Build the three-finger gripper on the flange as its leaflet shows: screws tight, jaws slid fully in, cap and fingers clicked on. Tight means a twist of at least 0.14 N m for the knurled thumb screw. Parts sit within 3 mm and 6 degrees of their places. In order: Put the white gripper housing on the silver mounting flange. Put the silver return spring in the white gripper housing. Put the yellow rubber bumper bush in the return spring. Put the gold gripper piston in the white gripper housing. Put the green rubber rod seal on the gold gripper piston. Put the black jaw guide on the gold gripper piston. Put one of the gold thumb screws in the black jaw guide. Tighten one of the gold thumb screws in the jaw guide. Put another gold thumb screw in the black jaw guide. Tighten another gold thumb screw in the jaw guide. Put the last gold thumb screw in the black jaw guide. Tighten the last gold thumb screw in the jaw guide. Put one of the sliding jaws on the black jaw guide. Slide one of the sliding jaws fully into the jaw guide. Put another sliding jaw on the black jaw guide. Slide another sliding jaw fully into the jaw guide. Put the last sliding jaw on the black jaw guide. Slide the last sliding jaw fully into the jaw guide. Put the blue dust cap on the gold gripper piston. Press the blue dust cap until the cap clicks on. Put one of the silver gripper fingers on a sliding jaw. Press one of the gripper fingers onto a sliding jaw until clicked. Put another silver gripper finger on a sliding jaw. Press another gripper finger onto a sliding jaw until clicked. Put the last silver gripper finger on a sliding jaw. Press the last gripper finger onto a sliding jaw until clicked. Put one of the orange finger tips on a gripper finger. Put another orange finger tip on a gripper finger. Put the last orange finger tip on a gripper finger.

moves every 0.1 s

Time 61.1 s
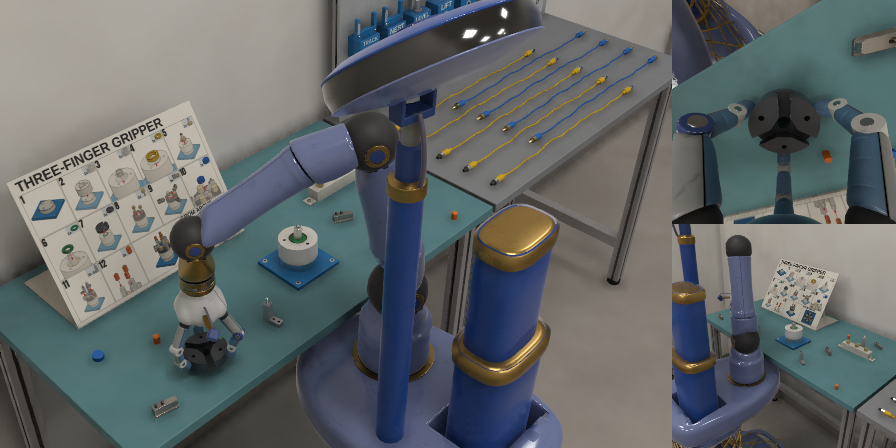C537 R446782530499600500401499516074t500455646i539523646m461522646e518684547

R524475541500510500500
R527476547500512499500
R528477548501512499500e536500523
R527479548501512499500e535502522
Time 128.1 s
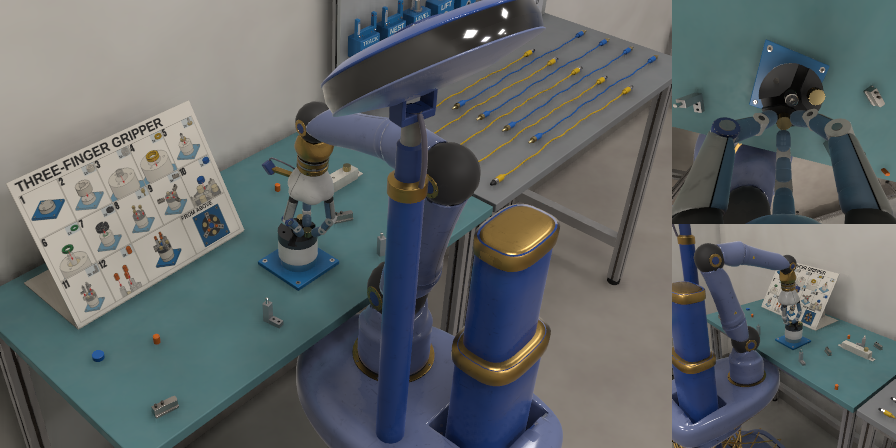C537 R490764594493599508574500567019t500482647i514509647m485508646e547687528

R500500500504445496500i501500500e515499514
R500500500504445496500
R500500501504445496500
R500500500504446496500t500499500m499500500
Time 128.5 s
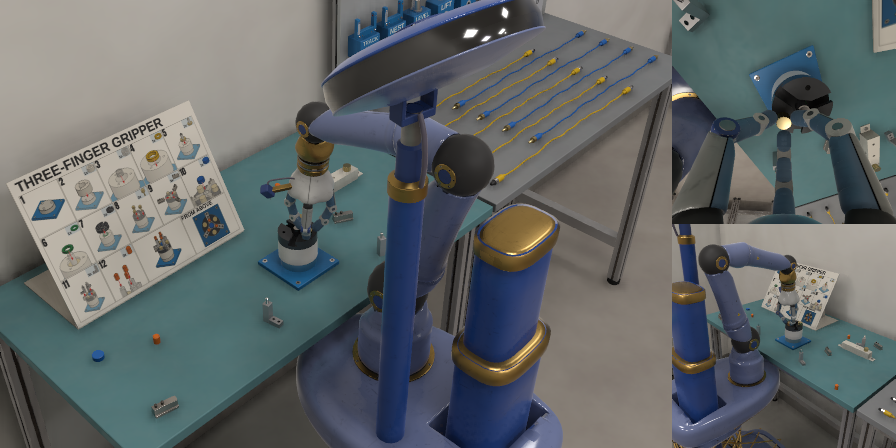C537 R490764594492599508500492600019t500482647i515509647m485509646e553687534

R500500500504446496500
R500500500504445496500i501500500
R500500500504445496500
R500500500504446496500m500501500
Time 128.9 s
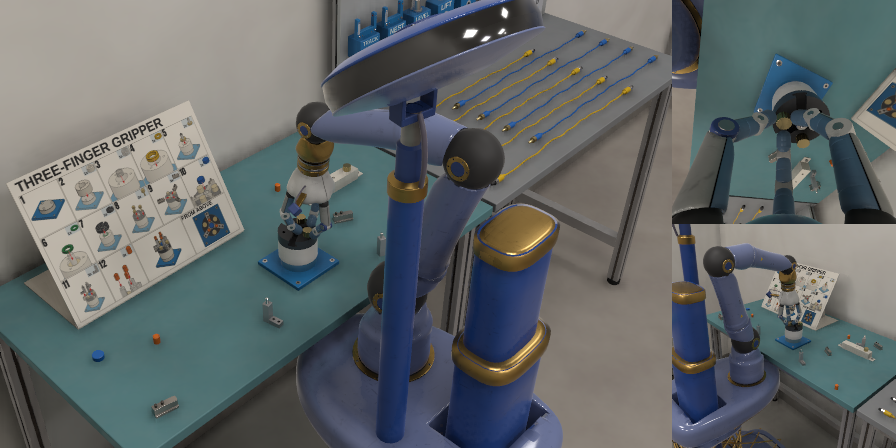C537 R490764594492599508427488567021t500481647i516509647m484509646e557688539

R500500500504446496500
R500500500504446496500e513502517
R500499500504445496500
R500499500504445496500
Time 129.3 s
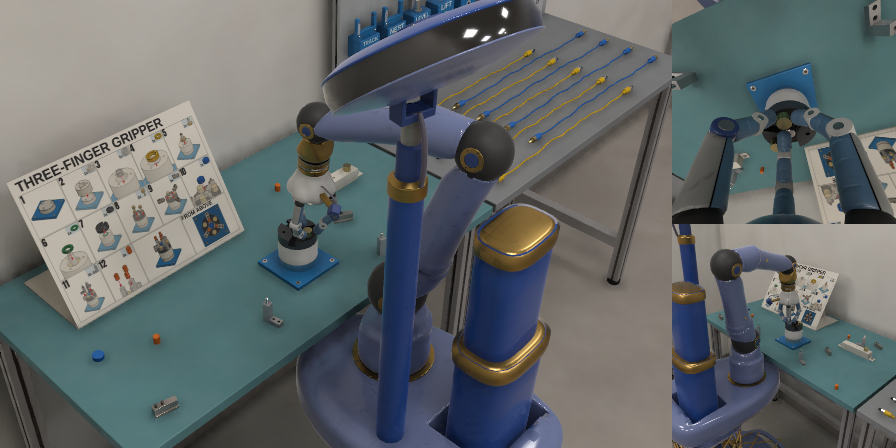C537 R490764594491599508401492491021t500481647i516509647m484509646e563688546

R500500500504446496500
R500500500505446496500
R500500500505446496500e513506522
R500500500504446496500
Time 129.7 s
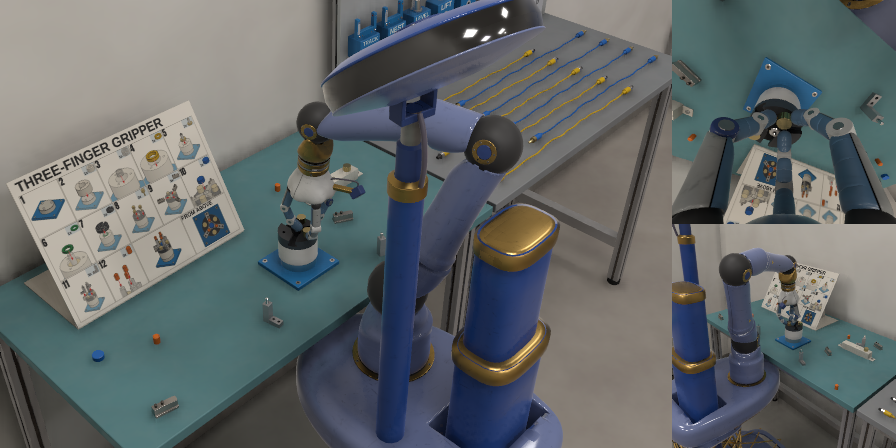C537 R490764593491599508439501421021t500481647i516509647m484510646e568690554

R500500500504445496500
R500500500504446496500
R500500500504446496500
R500500500504446496500e510512532
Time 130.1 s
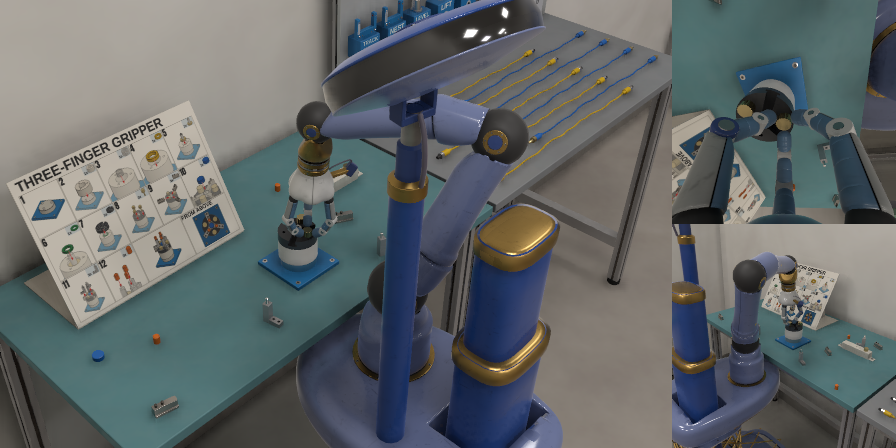C537 R490764593491599507516508402021t500481647i516509647m484510646e572694566

R500499500504445496500
R500500501504449497500t500503500i497499500m502499500
R499502500503468498500t500505500i495498500m503497500
R500503500t500505500m503497500
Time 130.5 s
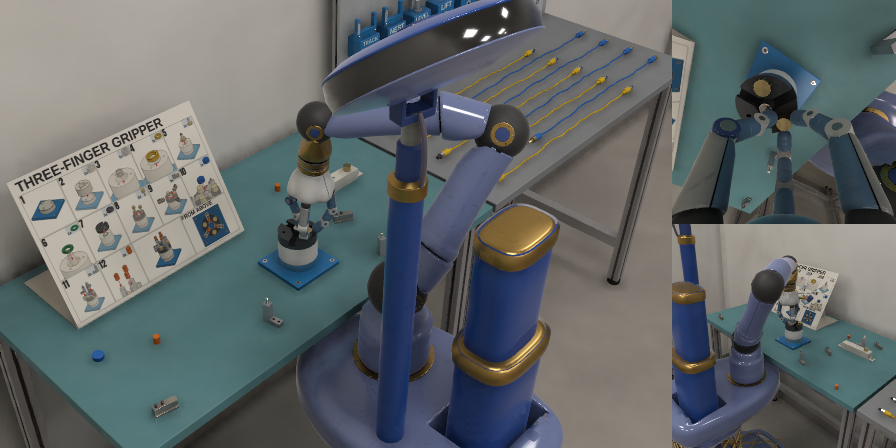C537 R489765594491599507575511435017t500484647i514508647m485509646e575699578

Ri495497500m499500500
R500501500500504500500t500503498i496498497m503498498
R500501500498523502500t500505497i494497496m506497497
R500501499496544503500
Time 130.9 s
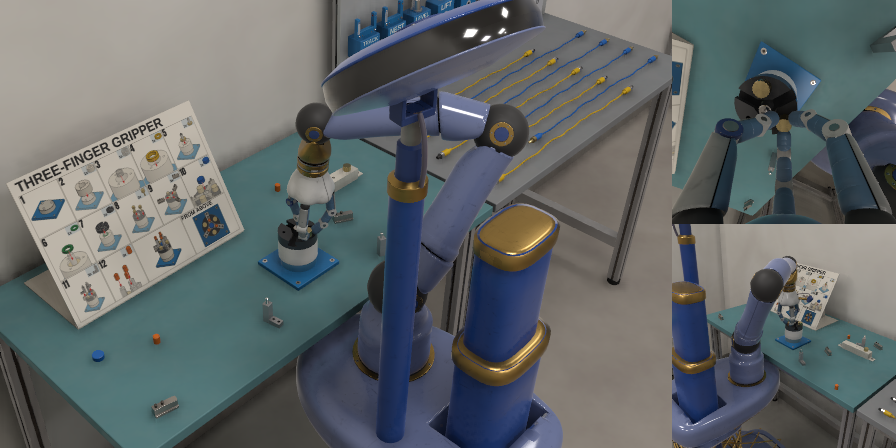C537 R489765594491599507566511426015t500485647i513507647m486508646e575698576

R500500499496554504500t500504498i495497498m505497498
R500500500496555504500i495498498e491489470
R500500500496554504500
R500500500496555504500
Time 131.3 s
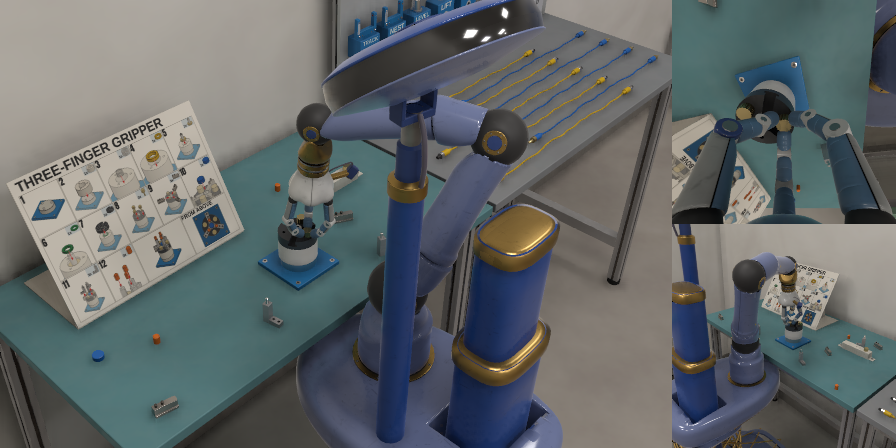C537 R489765594491599507491506401015t500485646i513507646m486508646e571693562

R500500500496554504500
R500500500496554504500
R500500500496554504500
R500500500496555504500
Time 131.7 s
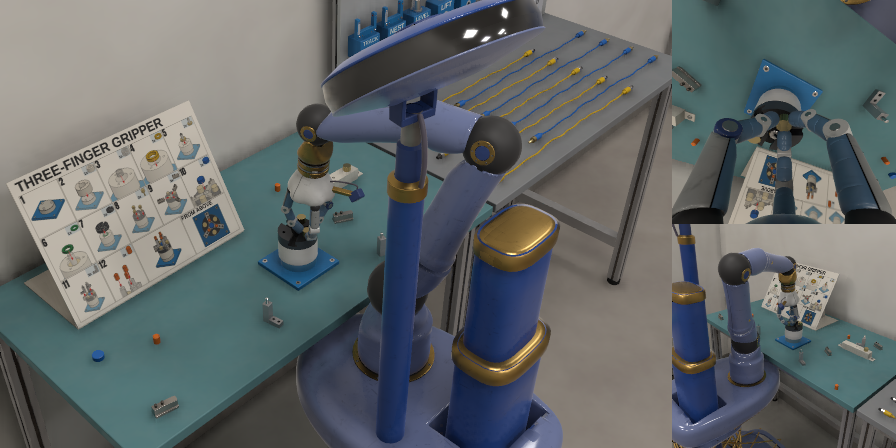C537 R490765594492599508421498439015t500485646i513507646m486508646e566690551

R500500500495555504500
R500500500495555505500
R500500501496554504500e491498487
R500500501496554504500
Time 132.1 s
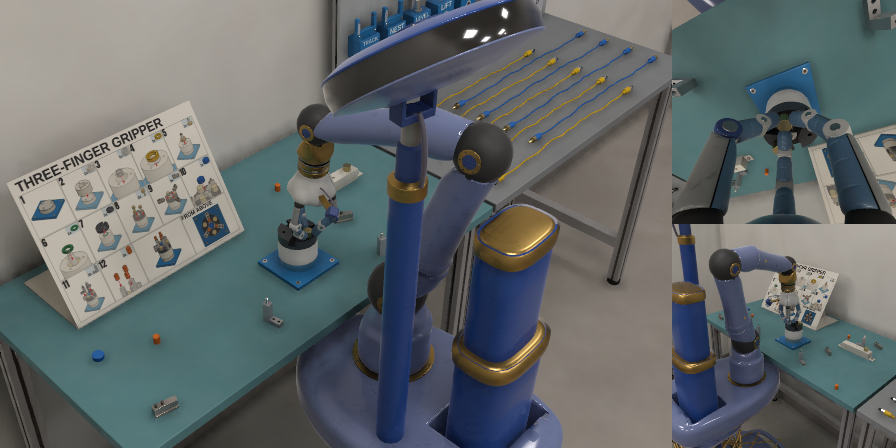C537 R490765594492599508402490517015t500486646i513507647m486509646e561688544

R499500501496555504500
R500500500496555504500
R500500501496554504500t500503499i493498497m504496497
R500500501496555504500
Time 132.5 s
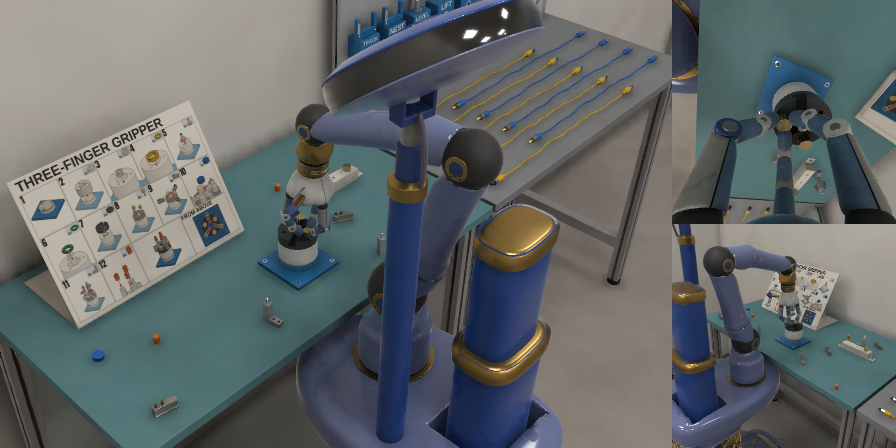C537 R490765594492599508446489584015t500485646i514507647m487509646e556687538

R500500500496555504500
R500500500496554504500
R500500500496554504500
R500500500497555504500
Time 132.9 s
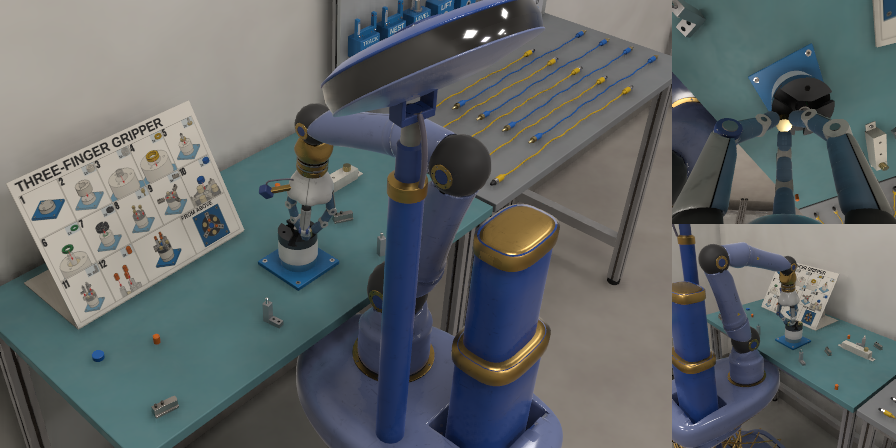C537 R490765594493599508525494597015t500485646i514508647m487508646e550687532

R500500501497555504500
R500499500496554505500
R501499500496555505500
R501500500496555504500
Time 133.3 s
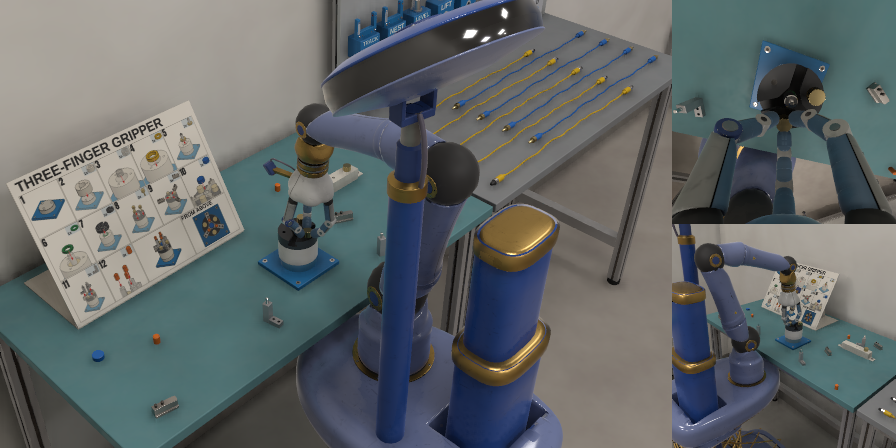C537 R490765594492599508588503546015t500485646i513507647m487508645e545688527

R500500500496554504500
R500499500496551504500
R500499500498532502500
R500500500499511501500
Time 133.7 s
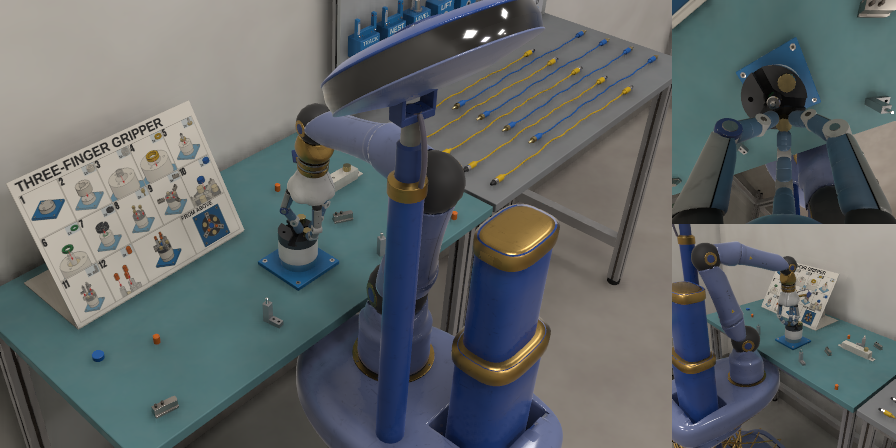C537 R490765594493599508598509480015t500484647i513507647m487508645e540688523

hold
Ri493498497m503497499
R500499500t500503499i495499498m502498499
R500498500t500501500i498500500m501499500
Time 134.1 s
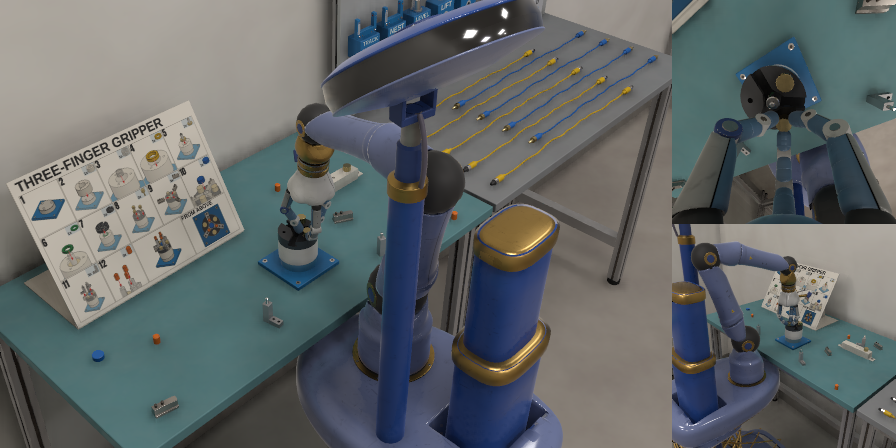C537 R490765594492599508597509479015t500484647i513507647m486508646e540688523

R500497500500496499500t500499500i501500500m500500499
R500497500502477498500t500499500i501500500m499501500
R500498500504457497500t500498499i501500499
R500499500504448496500t500499500
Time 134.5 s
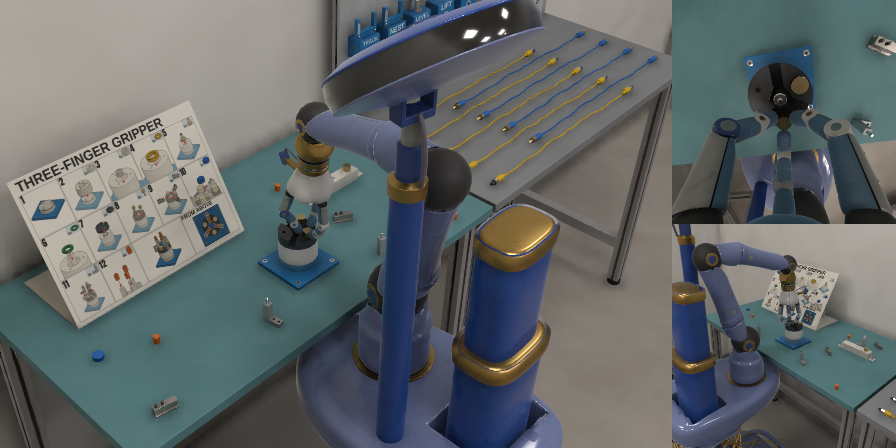C537 R490764594492599508597505522018t500483646i514508647m485509646e542688525

R500500500504446496500t500499500
R500500500504445496500t500499500i502501500e516498513
R500499500504445496500
R500500500504446496500
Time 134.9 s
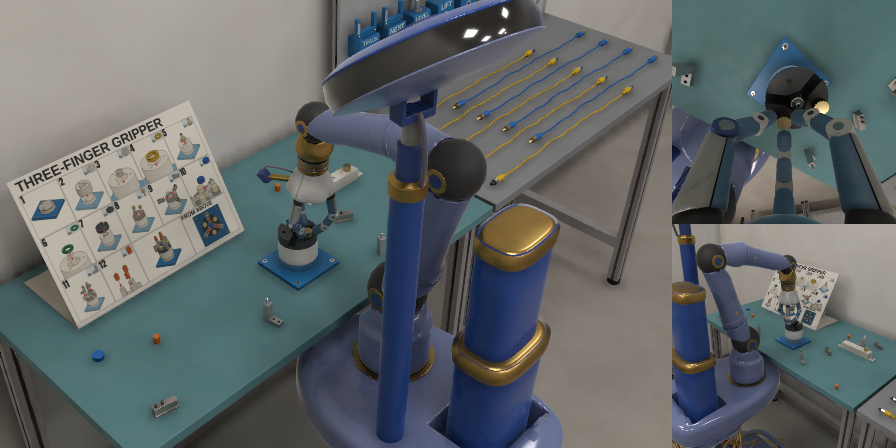C537 R490764594492599508550497587020t500482646i516509646m485509646e549687530

R500500500504446496500
R500500500504446496500m499500501
R500500501504446496500
R500500500504445496500
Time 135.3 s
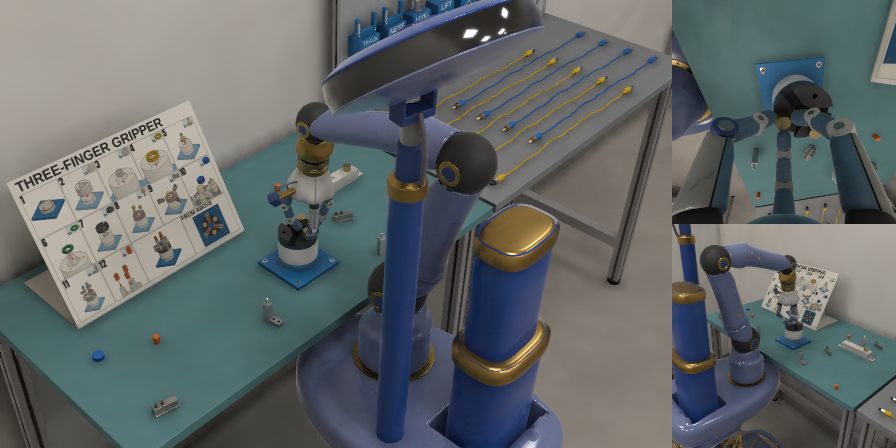C537 R490764594492599508470490595021t500482646i516509646m484509647e554687535

R500500500504445496500
R500500500504446496500
R500499500504446496500e513502516
R500499500504446496500
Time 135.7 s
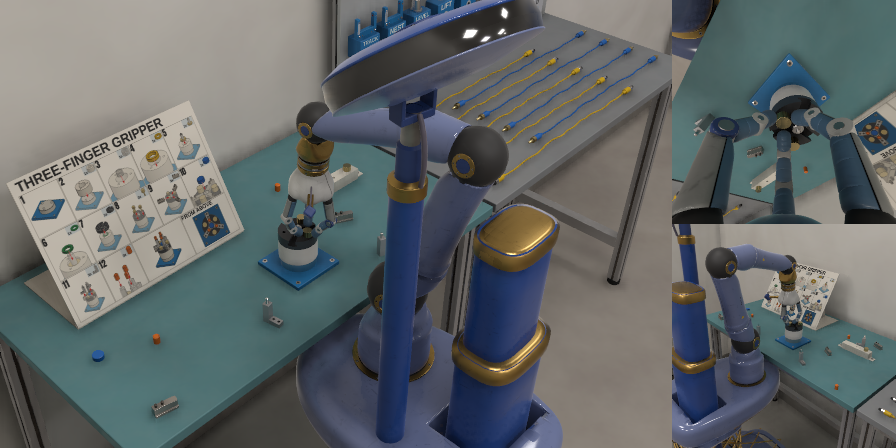C537 R490764594491599508415489551021t500482646i516509646m484509647e559688541

R500500500504445496500
R500500500504445496500
R500500500505445496500
R500500500505446496500
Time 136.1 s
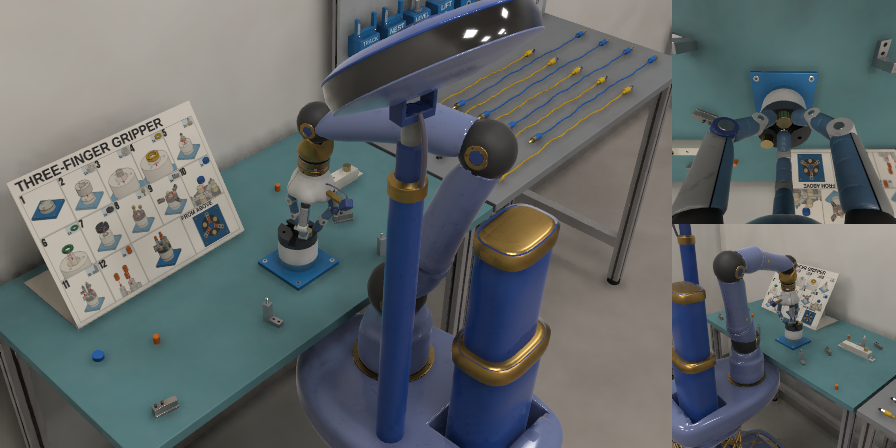C537 R489764594491599508408495461021t500482646i516509646m484509647e564689548

R500500500504446496500e512504521
R500500500504446496500
R500500500504446496500
R500500500504446496500
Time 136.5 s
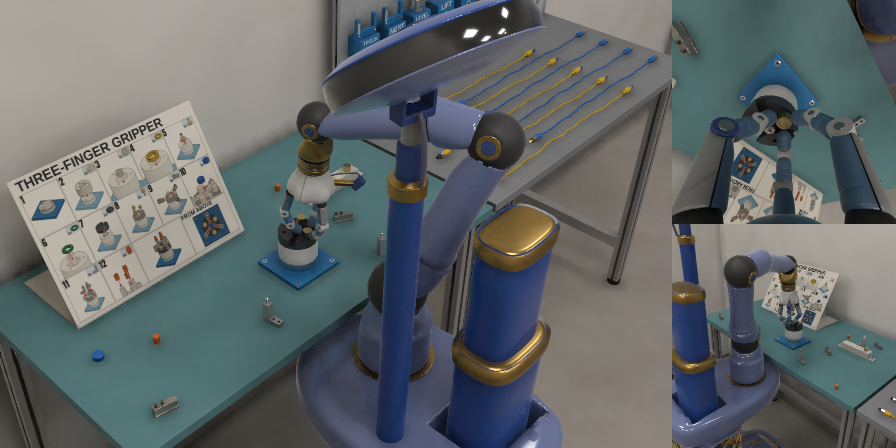C537 R489764593491599507466504406021t500482646i516509646m484509647e569691557

R500499500504445496500e512509528
R500500500505445496500
R500500500505446496500
R500500500504446496500
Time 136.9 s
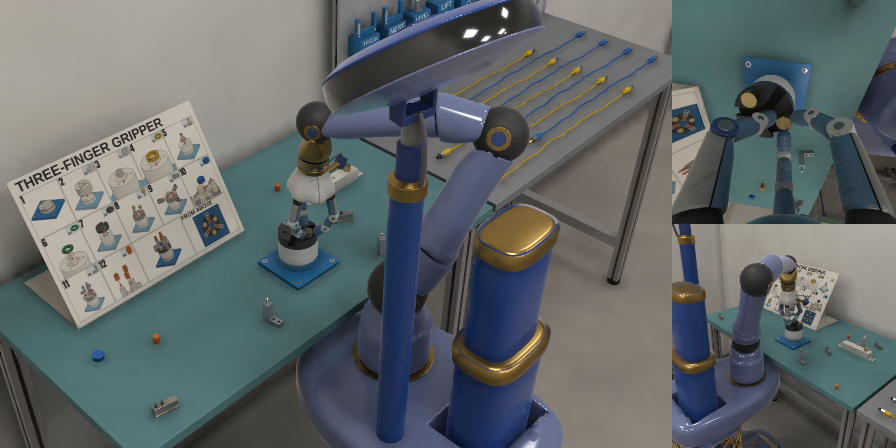C537 R489764593492599507546510412021t500482646i516509646m484509647e573695569

R500500500504449496500t500502500i498499500m503498500e508515534
R500502500502468498500t500505500i496498500m505497500
R500503500i496498500
Rt500505500i496498500m501500499
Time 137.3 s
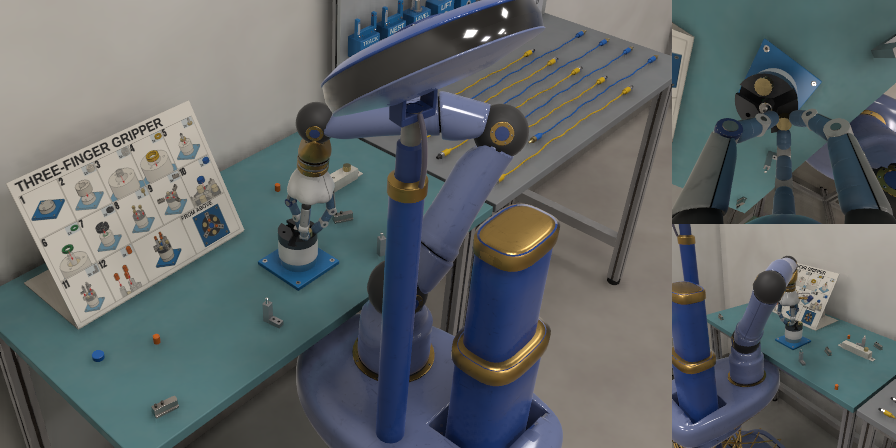C537 R489765593491599506576511436016t500484647i514508647m487507647e575700579

R500501500500504500500t500502499i497499499m504498498
R500501500499523501500t500504497i494497496m507496496
R500501500497544503500
R500501500496554504500t500504498i495497497
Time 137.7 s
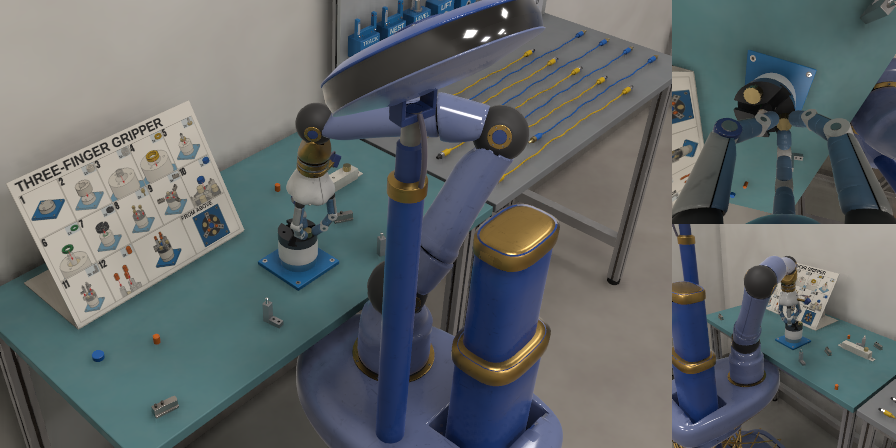C537 R489765593492599507542510410015t500485646i514507646m487508647e574697572

R500500500496555504500i495498498m506496497
R500500500496555504500
R500500500496555504500
R501500500496555504500
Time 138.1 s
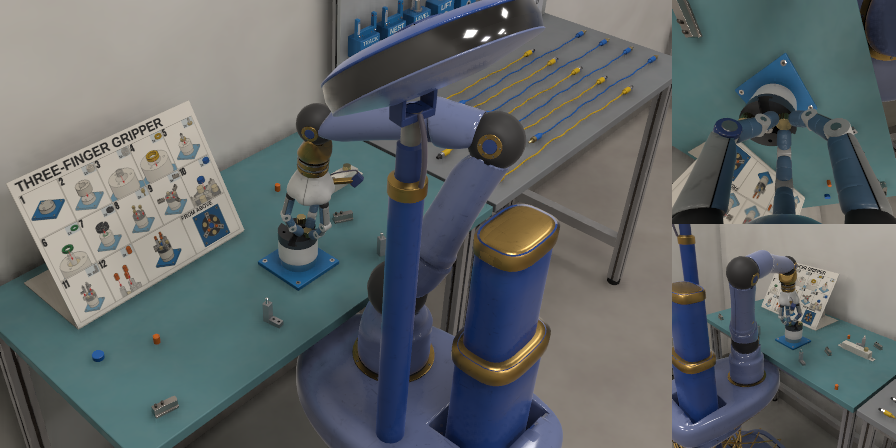C537 R489765594491599508461504408015t500485646i514507646m487508647e569692559

R500500500496555504500
R500500500496554504500e490495482
R500500500495555504500
R500500500495554505500
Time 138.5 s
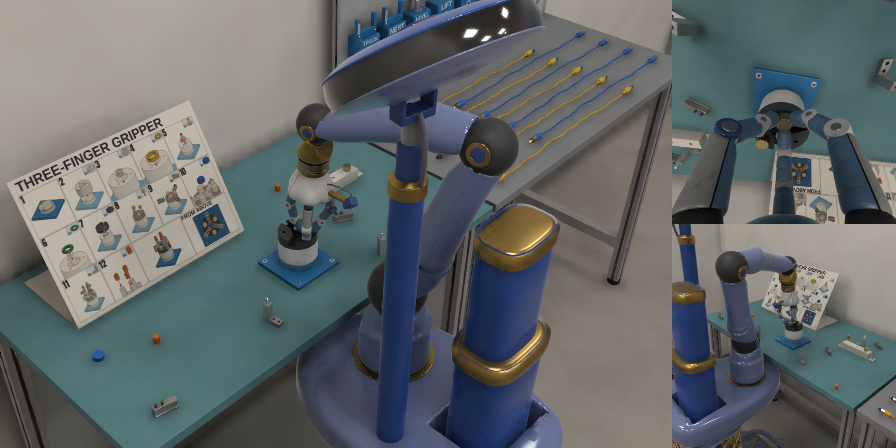C537 R490765594492599508406495466015t500485646i514507646m487508647e565689550

R500500500496555504500
R500500500496555504500i494498498m506494497
R500500500496555504500
R500500500496554504500
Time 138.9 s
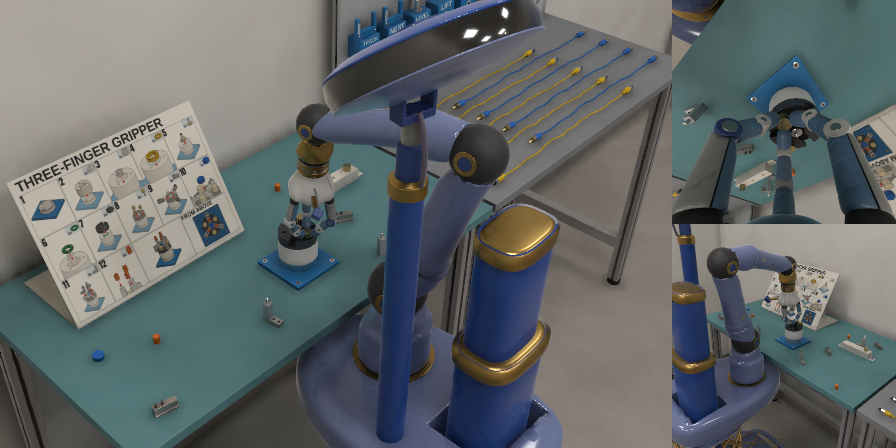C537 R490765594492599508412489546015t500485646i514508647m487508647e559688542

R500500500496555504500
R500500500496555505500
R500500500496555505500
R500500500496554504500
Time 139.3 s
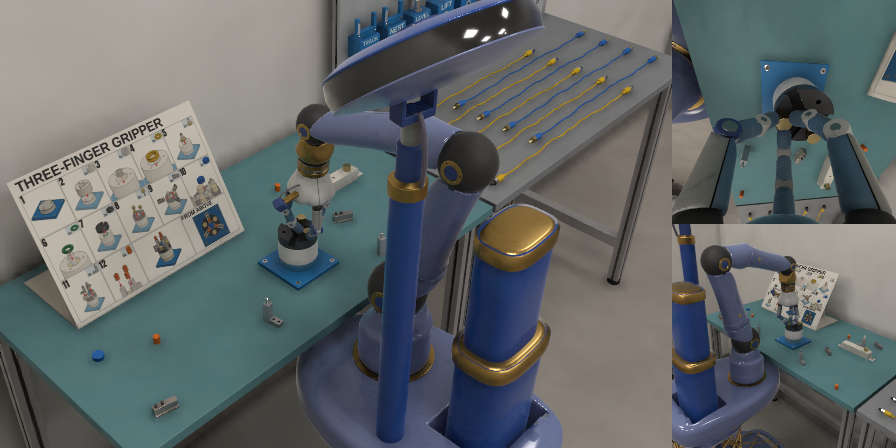C537 R490765594492599508475490596015t500485646i514508647m487507647e554687536

R500500500496554504500
R500500500496554504500
R500500500496554504500
R500500500496555504500
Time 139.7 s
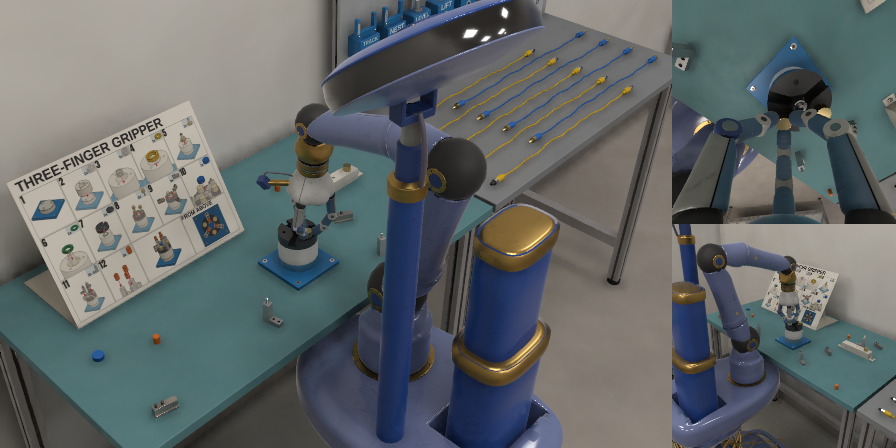C537 R490765594493599508554497584015t500485646i514508647m487507647e549687531

R500500500496555505500e490501491
R500500500496555504500
R500500500496554504500
R499500500496554504500
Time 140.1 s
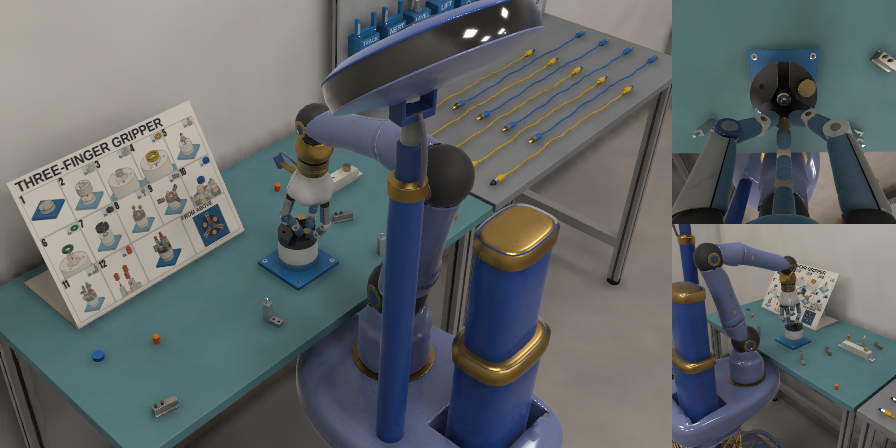C537 R490765594493599508598506518015t500484647i514507647m487507647e544687526

R500500500496551504500
R500500501498532503500
R500500500500511501500
hold
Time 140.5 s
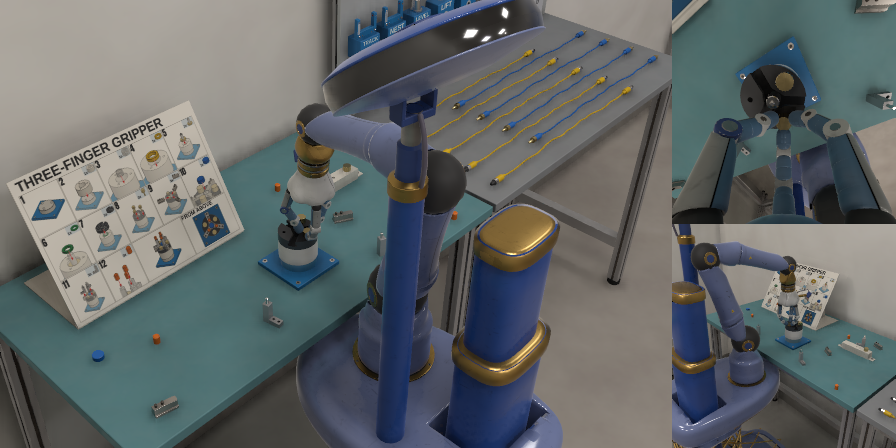C537 R490765594492599508597509479015t500484647i514507647m487507647e540688523

hold
R500499501t500503499i496498498m504497498
R500498501500496500500t500501499i499499499m501499499
R500497500501477498500t500499500i501500500m499500500
R500497500503457497500i501501500m499500500
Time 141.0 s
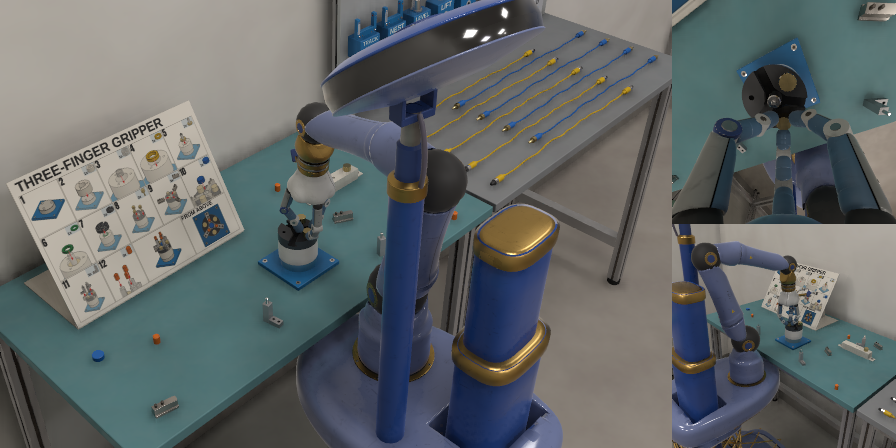C537 R490764594493599508599508493016t500484646i514508647m486507647e541688524

R500499500504447496500t500497500i502501500m499501500
R500500500504445496500t500498500i502501500
R500500501504445496500
R500500500504445496500m498501499
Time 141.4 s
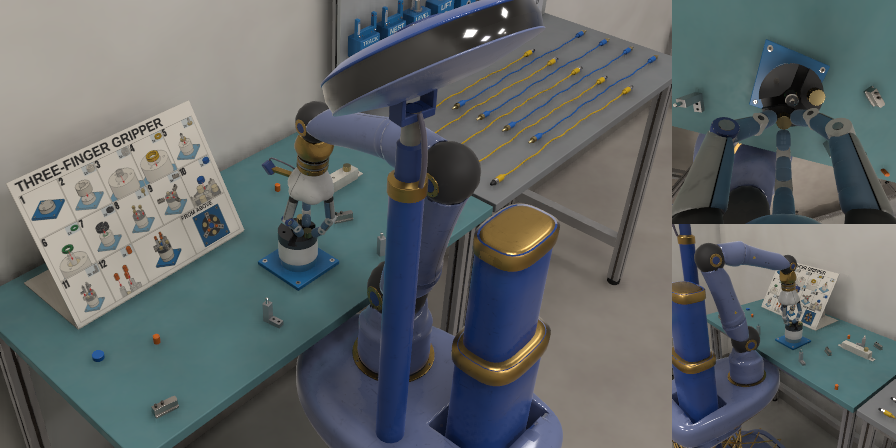C537 R490764594493599508574500568020t500482646i516509647m485508647e547687529

R500500500504446496500
R500500500504446496500m499501500
R500500500504445496500m500501500
R500500500504446496500e515501514
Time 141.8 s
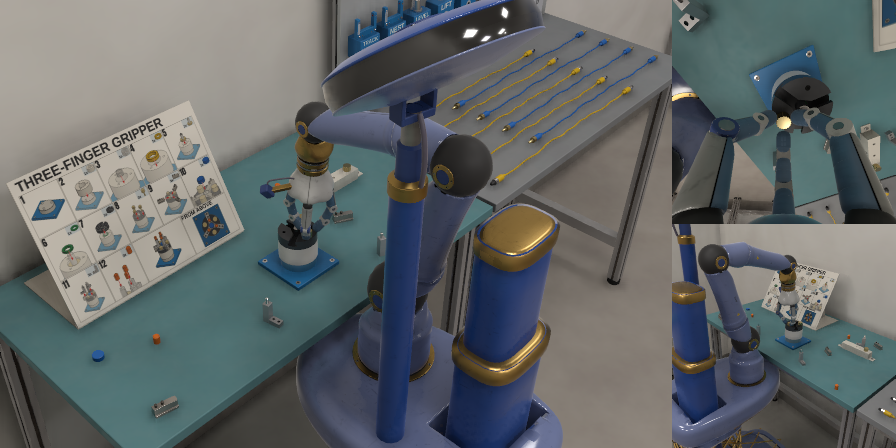C537 R490764594492599508500492600021t500482646i516509647m484509647e552687533

R500500500504446496500
R500500500504445496500
R500499500504445496500
R500499500504445496500
